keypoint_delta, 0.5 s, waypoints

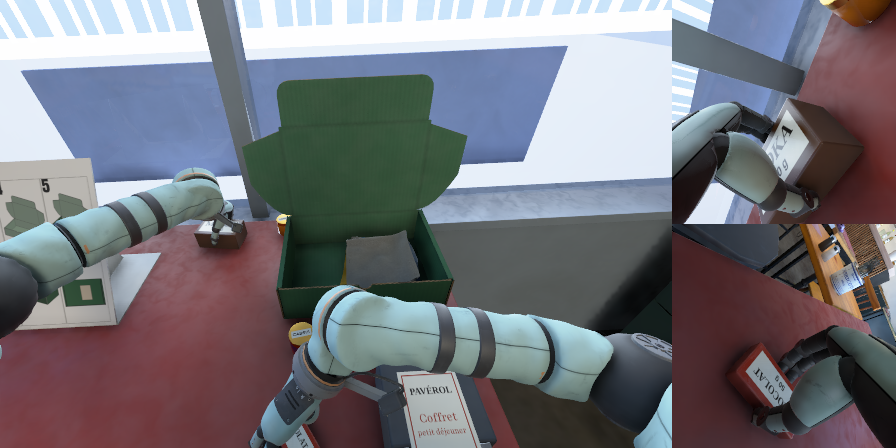R -78 462 141, -11 98 14, -79 0 -61, 36, tips 13 12 104, 18 60 105, 3 60 105. L -290 447 550, -33 94 4, -11 0 -99, 60, tips 13 -6 105, 17 -82 106, 3 -74 105. Base. Head 8 24. Camera 1277, -2 62 78, 100 3 0

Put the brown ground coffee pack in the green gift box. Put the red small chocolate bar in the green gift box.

R500491500489499492512500510t500511499i500493499m500496499 L500491499502499517499499486t500492500i500502501m500504500 B500500500
